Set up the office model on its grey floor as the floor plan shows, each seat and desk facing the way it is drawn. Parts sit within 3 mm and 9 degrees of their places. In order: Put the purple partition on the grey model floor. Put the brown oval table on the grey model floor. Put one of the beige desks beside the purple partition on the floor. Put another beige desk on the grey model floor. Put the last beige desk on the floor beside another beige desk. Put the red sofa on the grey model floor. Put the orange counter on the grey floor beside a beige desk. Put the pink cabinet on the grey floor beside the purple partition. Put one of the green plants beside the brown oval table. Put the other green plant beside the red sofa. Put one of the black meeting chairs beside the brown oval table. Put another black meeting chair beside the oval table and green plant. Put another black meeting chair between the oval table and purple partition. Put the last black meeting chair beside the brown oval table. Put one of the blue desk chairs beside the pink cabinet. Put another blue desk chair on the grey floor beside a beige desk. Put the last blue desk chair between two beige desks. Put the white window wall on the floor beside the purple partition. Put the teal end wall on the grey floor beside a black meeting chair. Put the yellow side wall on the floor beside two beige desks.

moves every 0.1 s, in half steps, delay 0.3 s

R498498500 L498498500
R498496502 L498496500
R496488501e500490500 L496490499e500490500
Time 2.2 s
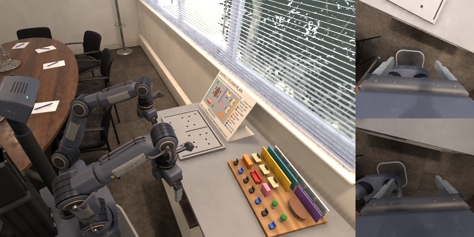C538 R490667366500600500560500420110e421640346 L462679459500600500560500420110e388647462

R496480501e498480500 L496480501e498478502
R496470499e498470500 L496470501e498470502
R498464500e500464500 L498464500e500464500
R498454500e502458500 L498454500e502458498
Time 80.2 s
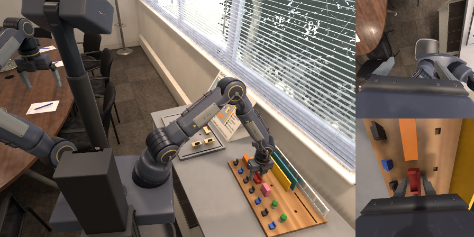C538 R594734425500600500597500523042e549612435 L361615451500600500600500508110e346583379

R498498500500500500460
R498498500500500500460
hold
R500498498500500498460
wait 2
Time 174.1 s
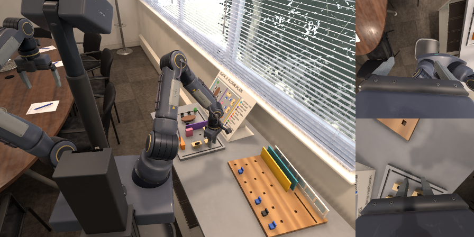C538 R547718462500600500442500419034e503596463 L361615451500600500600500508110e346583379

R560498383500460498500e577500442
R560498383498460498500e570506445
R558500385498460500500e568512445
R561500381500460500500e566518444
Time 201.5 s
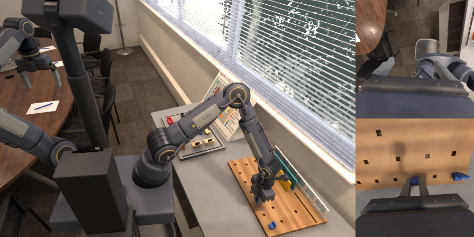C538 R587729392500600500523500403020e551611429 L361615450500600500600500508110e346583379

R442446583500482500500
R434470598500464502500
R429486603500448502500
R427494605500440500500
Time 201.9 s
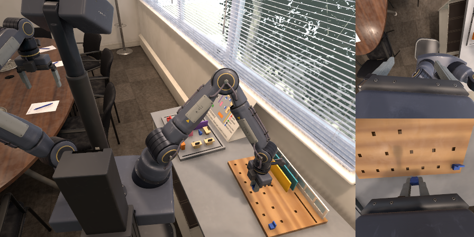C538 R579714403501600500530500405020e537596432 L361615450500600500600500509110e346583379

R429498603500438500500
R429500603500436500500e454480512
R429500605502436500500e457484518
R427498605502436502500
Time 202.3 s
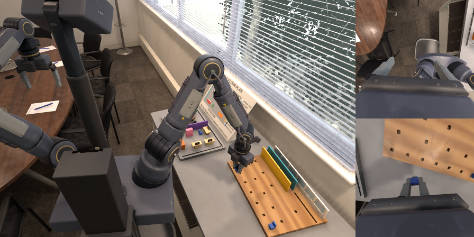C538 R564712426501600500567499426020e524586432 L361615451500600500600500508110e346583379

R427498605500436502500
R429500605500436500500
R429500607502436500500
R429500603502438500500
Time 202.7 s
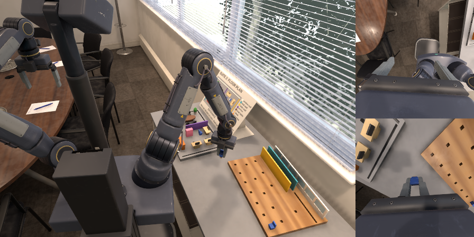C538 R548712449500600500594500466020e515584437 L361615451500600500600500508110e346583379

R427502605502438500500
R430512601500448500500
R434526596500462502500
R445546579502478502500
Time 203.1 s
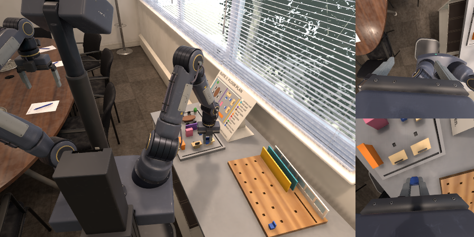C538 R533713473501600500599499514020e507585446 L361615451500600500600500508110e346583379

R462560553502492500500
R485552524
R495538507
R502518498
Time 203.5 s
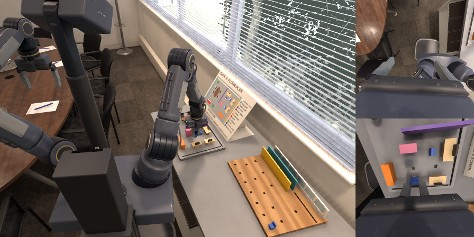C538 R521720489500600500595500532020e503591457 L361615451500600500600500508110e346583379

R503506496
hold
hold
hold
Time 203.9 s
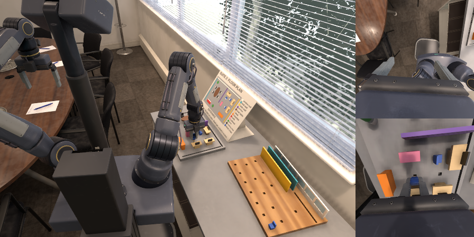C538 R520727491500600500595500532020e503597464 L361615451500600500600500508110e346583379

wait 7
R500504498
R503510496
R503510496
R500508498
R498510498
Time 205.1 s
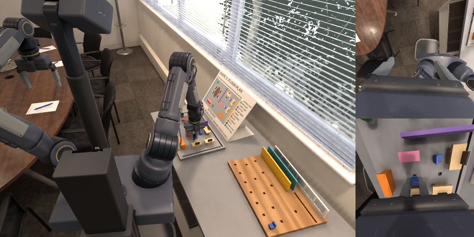C538 R520728491500600500595500532020e504598464 L361615451500600500600500508110e346583379

R498512498
R500516498
R500516498
R500510498
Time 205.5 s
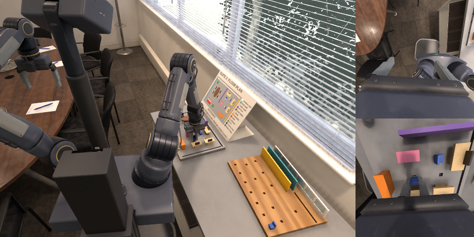C538 R520731491500600500595500532020e504600466 L361615451500600500600500508110e346583379

hold
hold
R500500498500500500514
hold
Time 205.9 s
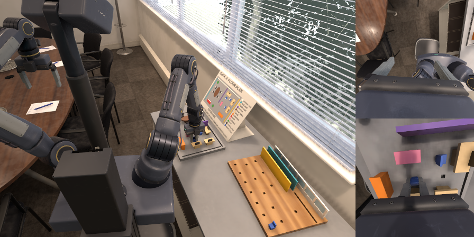C538 R520733491500600500595500532020e505601467 L361615451500600500600500508110e346583379

hold
hold
hold
hold
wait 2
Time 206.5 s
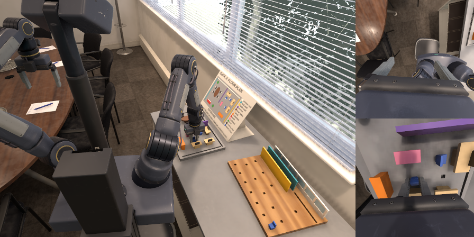C538 R520733491500600500595500532034e505602467 L361615451500600500600500508110e346583379

R500482500
R500460498e485472480
R505436491e481456461
R515424480e489446444
R537444449500504500500e516456442
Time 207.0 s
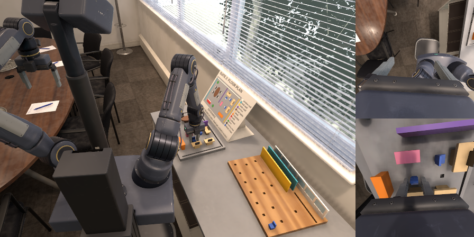C538 R521730491500600500595500532034e504599465 L361615451500600500600500508110e346583379

R562474416500512500500e540472445
R574492399500524500500e549484450
R577498397500536500500e549490454
R574500399500544500500
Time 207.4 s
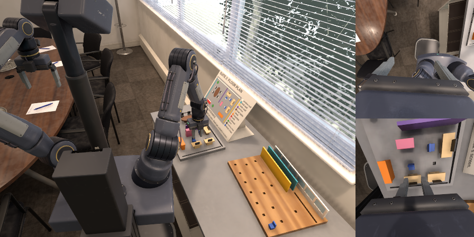C538 R528718480500600500596500528034e507589453 L361615451500600500600500508110e346583379

R572500401500546500500
R572498399500548500500
R571498397498550500500
R569500392498552500500
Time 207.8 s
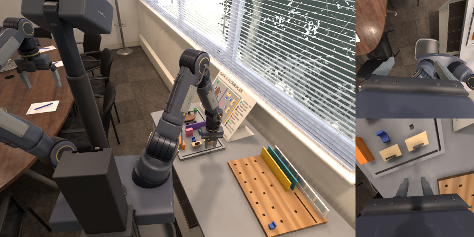C538 R545718458500600501600500498034e517588442 L361615451500600500600500509110e346583379

R567500392500550500500
R563498395500548500500
R561498391498550500500
R557500391498550500500e538522485
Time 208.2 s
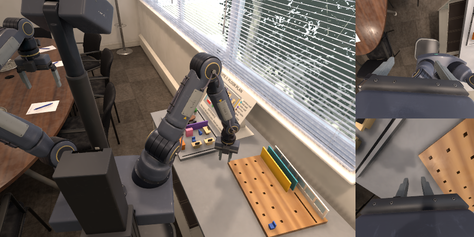C538 R560718436500600501592501461034e526589434 L361615451500600500600500508110e346583379

R556500386500550498500e543526484
R551500390500548500500e543530480
R552498386498550500500e546534476
R550500388498548500500e548538474
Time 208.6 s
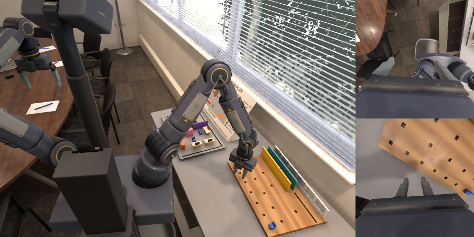C538 R573718412500600500571500429034e535593429 L361615451500600500600500508110e346582379

R548500383500548500500e552544471
R546500387500542500500e551548467
R548500387500534498500e548552460
R542504399500522498500
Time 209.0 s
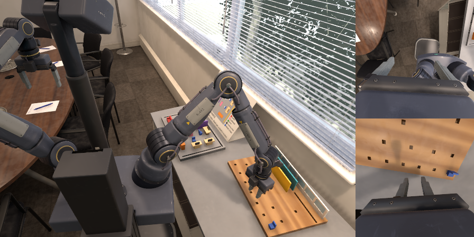C538 R584718387499600500541500409034e546602423 L361615450500600500600500508110e346583379

R534510416
R519520452498502500500
R507526481
R502516498
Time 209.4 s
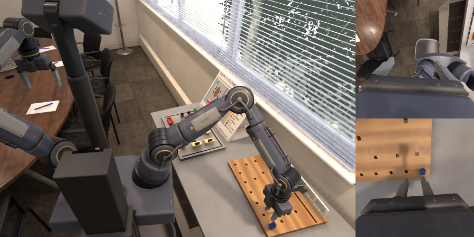C538 R593719365500600500524500403034e555613414 L361614450500600500600500508110e346583379

R500504500
hold
hold
hold
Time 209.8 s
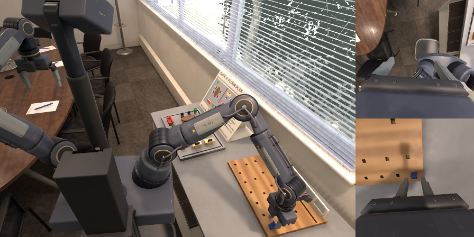C538 R594723363500600500523500403034e557616412 L361615450500600500600500508110e346583379

R498498502
R495498503
hold
hold
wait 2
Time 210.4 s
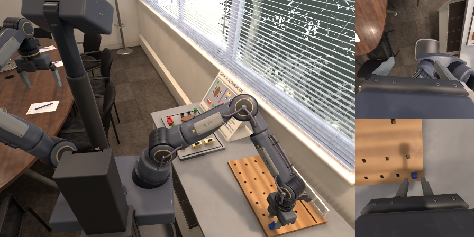C538 R594723363500600500524500403034e557616413 L361615450500600500600500508110e346583379

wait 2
R500512498
R500526498
R498536500
R498538500
R498532500
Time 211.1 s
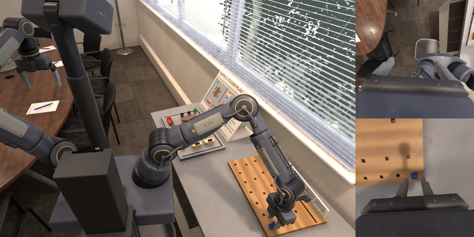C538 R594726363500600500524500403034e558618412 L361615450500600500600500508110e346583379

R498520500
R498510500
R498502500
hold
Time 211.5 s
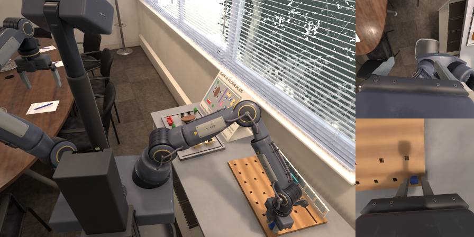C538 R594733363500600500524500403034e560622411 L361614450500600500600500508110e346583379

hold
R500498500500500500466
hold
hold
hold
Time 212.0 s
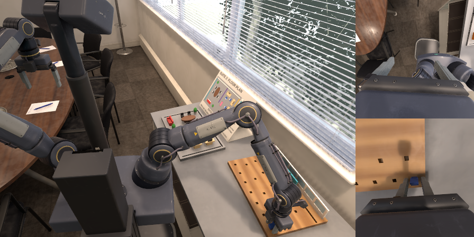C538 R594733363500600500524500403034e560622411 L361615450500600500600500508110e346583379

hold
R498498500
hold
R498496500
